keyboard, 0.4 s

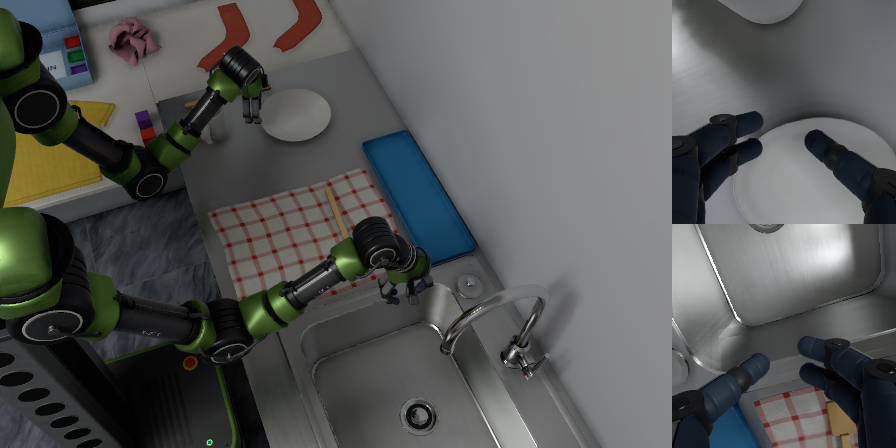R 137 1235 660, 0 100 1, -99 0 -16, 21, tips 0 -20 145, 12 19 146, -12 19 146. L -223 1268 1227, 1 100 0, 10 0 99, 31, tips 0 25 145, 12 -24 146, -12 -24 147. Base. Camera 1334, -1 83 56, 100 1 0

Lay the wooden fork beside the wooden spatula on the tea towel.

L> a49 f19 w75 q14
